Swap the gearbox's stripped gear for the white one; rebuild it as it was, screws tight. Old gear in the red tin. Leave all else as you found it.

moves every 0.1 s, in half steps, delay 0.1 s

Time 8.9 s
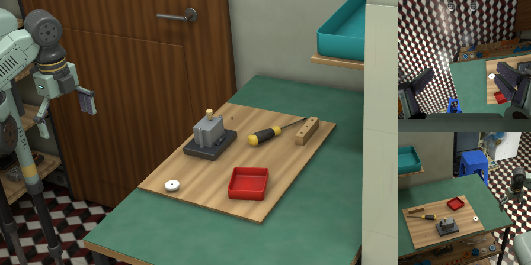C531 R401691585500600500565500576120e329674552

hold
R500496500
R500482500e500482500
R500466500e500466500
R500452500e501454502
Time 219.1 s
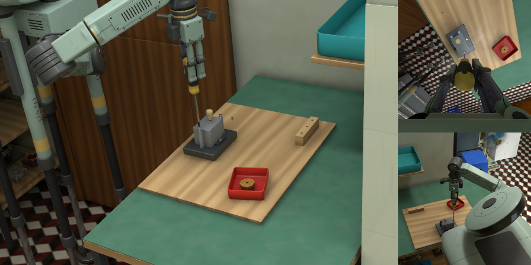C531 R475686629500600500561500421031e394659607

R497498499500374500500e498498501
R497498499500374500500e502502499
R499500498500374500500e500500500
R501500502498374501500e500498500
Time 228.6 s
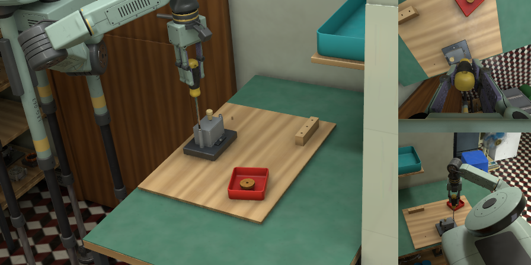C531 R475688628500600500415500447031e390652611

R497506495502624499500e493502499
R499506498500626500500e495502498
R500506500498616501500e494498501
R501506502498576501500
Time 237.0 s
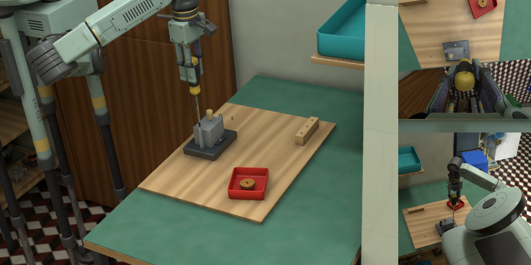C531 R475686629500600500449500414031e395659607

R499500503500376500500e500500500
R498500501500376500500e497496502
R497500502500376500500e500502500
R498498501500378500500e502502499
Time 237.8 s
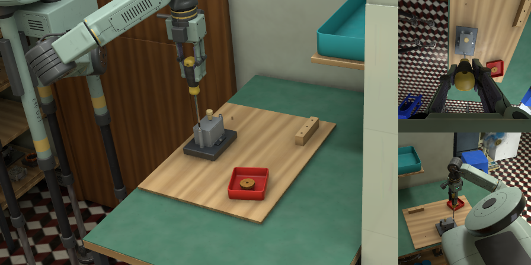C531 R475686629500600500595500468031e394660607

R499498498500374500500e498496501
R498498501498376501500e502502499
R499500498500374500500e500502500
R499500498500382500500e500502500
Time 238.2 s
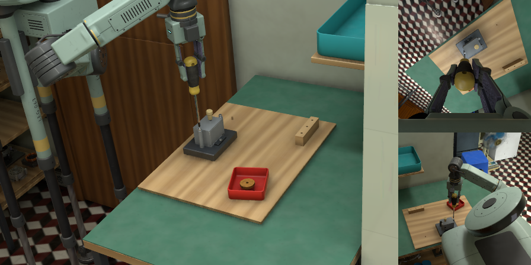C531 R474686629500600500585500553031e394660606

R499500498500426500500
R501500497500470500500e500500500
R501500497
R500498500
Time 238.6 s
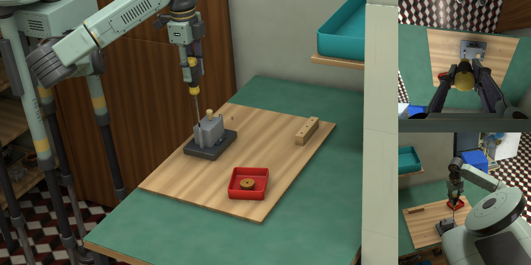C531 R474687629500600500543500590031e394661606

hold
R500502500
R500506500
R500508500
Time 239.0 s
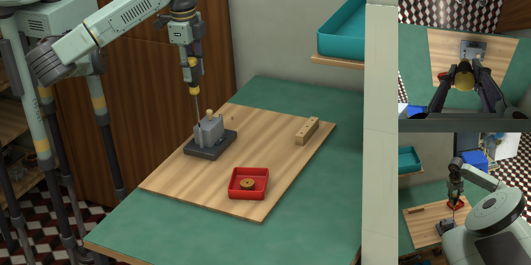C531 R474686629500600500543500590031e394660607

R500508500500508500500
R498508501500548500500
R499506503500592500500
R502506503498618501500e474444528
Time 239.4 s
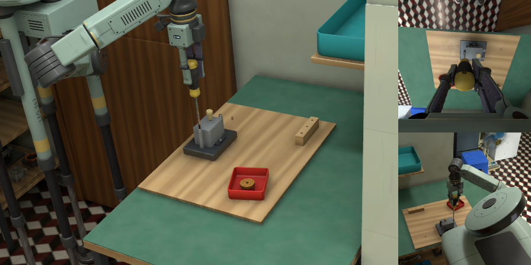C531 R474688629500600501554499584031e393660607

R503506505498620501500e485464518
R501506502500620500500e495486507
R503506501500620500500e497494504
R504506495503620501500e500500500
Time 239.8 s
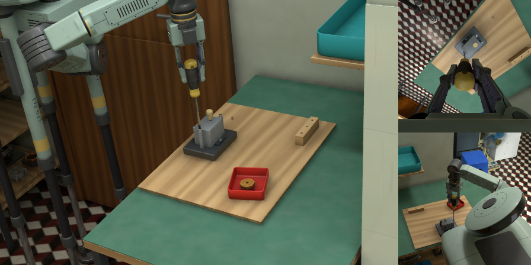C531 R474688630500600499599500514031e389652611

R503506501500620500500e503504498
R502506499500622500500e504508495
R502506499500620500500e502502499
R501506497502620499500e501504497
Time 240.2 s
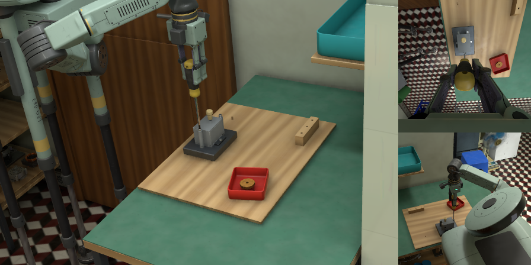C531 R475688630500600499574499433031e390652611

R502506499500618500500e501504497
R502506499500594500500e504508495
R502506495503568501500
R498506497502552499500e497498502
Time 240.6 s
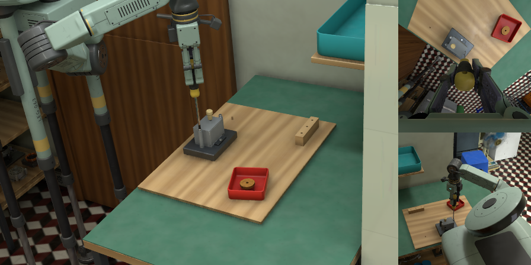C531 R475688629500600499505499400031e390652611

R500506500500550500500e502510495
R499506498500548500500
R503506496501550502500e498498501
R500506500500550500500e503506496
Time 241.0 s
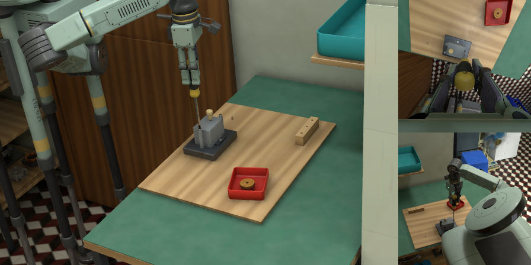C531 R475688629500600500469500405031e390652611

R499506498500548500500e503510494
R499506498500548500500
R498506497502550499500e498500501
R499506498500548500500e504510495
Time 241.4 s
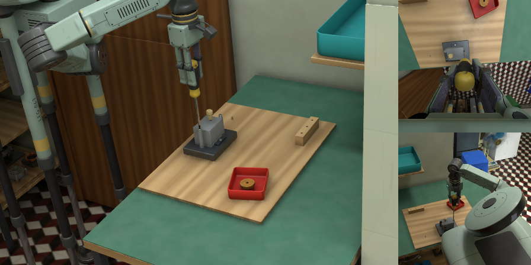C531 R475688628500600500437500422031e390652611

R503506496501548502500
R501506497501548502500e501496502
R499506498500550500500e502510495
R499506498500548500500
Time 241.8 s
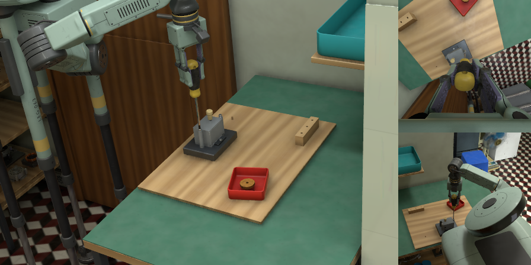C531 R475688628500600501414500449031e390652611

R499506498500548500500
R501506502498548501500e494492506
R501506502498550501500e502510495
R499506498500550500500
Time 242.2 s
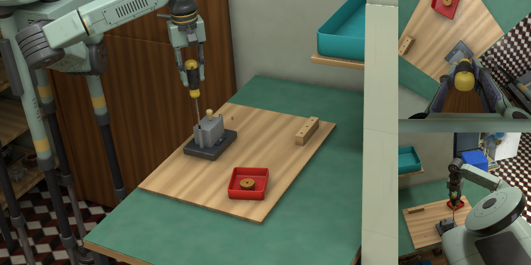C531 R475688628500600500402500482031e389651611

R498506497502548499500e494498501
R499506498500548500500e500508496
R501506502498548501500e503510494
R499506498500550500500
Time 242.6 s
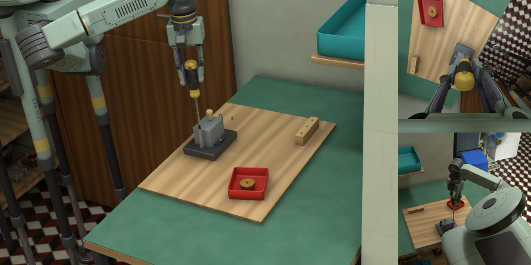C531 R474688628500600500402500517031e389652611

R499506498500550500500e497500499
R500506500500548500500e502510495
R501506502498544501500
R500506500500528500500
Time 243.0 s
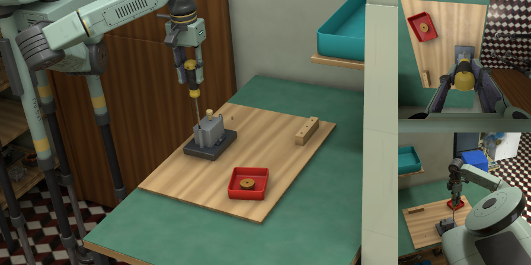C531 R474688628500600500414500551031e389652611

R500506500500512500500
hold
hold
R500496500
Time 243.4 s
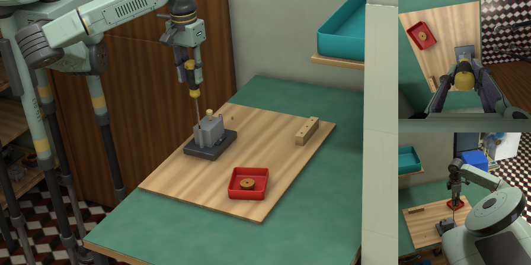C531 R474688628500600500422500562031e388651611

R500488500
R500486500
R500490500500490500500
R502496499500450500500
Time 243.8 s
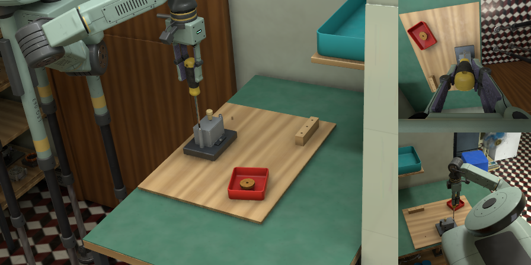C531 R474687628500600500422500562031e389650612

R502498499500404500500e524548473
R502500499500380500500
R502500499500376500500e520536482
R503500501500376500500e510512494
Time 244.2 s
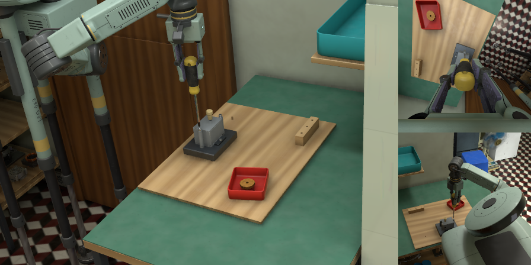C531 R474686628500600500401500510031e392658608

R502500503498376501500e508506498
R503502501500376500500e503500501
R501500502500374500500e498496501
R501498502500376500500e502500499
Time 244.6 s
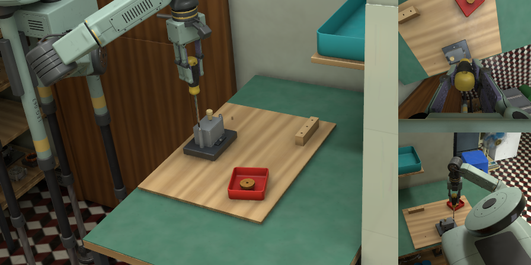C531 R475686628500600500430500429031e394660607

R500500504500374500500e502502499
R499502503500376500500e498498501
R499500503500376500500e497500499
R498498501500374500500e499504498
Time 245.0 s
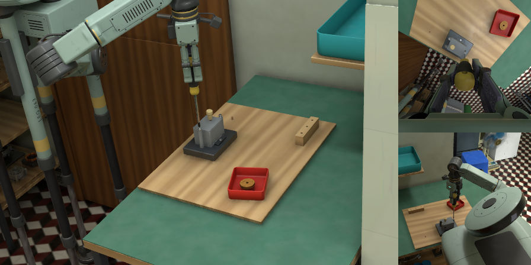C531 R475686629500600500511500401031e394659607

R498500501500376500500e498500501
R498500501500376500500e497498502
R497498502500376500500e499504498
R496498500500376500500e499502498
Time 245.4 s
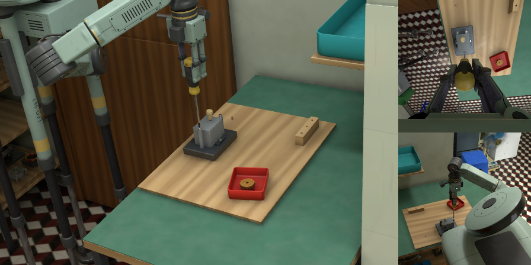C531 R475686629500600500585500447031e394660607

R497500499500374500500e496498500
R499500498500376500500e495494503
R499500498500376500500e498500501
R498500497500376500500e498498501
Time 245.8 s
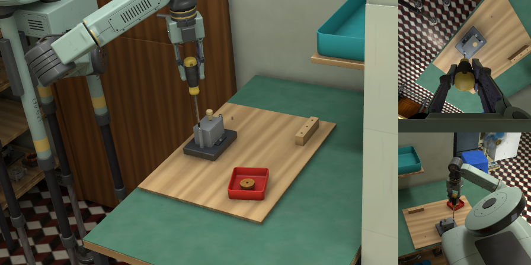C531 R474686629500600500595500533031e393660607

R499500498500386500500e500500500
R501498502498424501500
R501498502498468501500
R500500500500494500500
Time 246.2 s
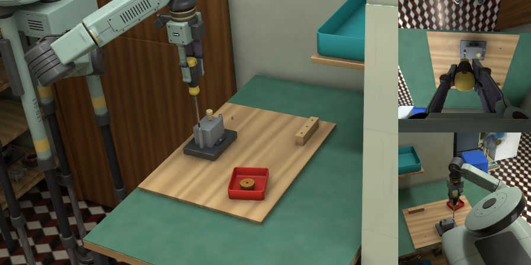C531 R474686629500600500546500589031e394660607

R499500498
hold
R500504500e494496501
R501508502
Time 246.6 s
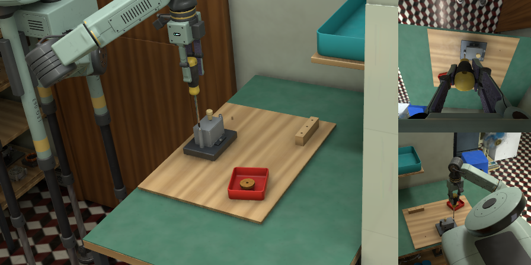C531 R474686629500600500544500590031e394660606

R501510502
R500510500500508500500
R500508500500546500500
R501506502500588500500
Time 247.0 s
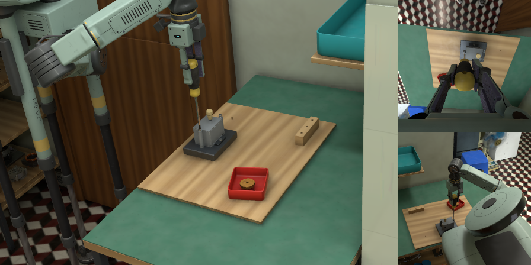C531 R474688629500600500546500589031e393660606

R501508502500608500500
R501508502500616500500e485468518
R501508502500616500500e491480512
R501508502500610500500e497494504
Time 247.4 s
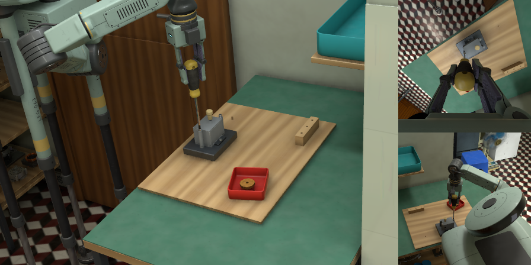C531 R474688629500600500593499538031e389653610

R501508502500590500500e502500499
R504508500501568502500e508512493
R504508500501554502500e505506497
R503508496503552501500e497498502
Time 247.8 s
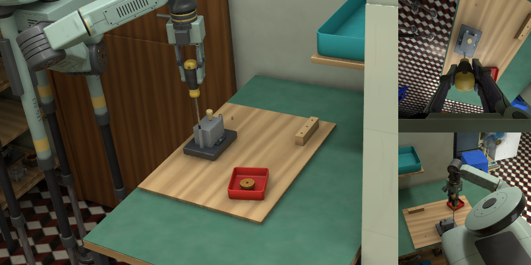C531 R475688630500600499596500474031e390652611

R499508498502552499500e496504497
R500508500500550500500e499510494
R500508500500550500500
R500508500500552500500e500502500
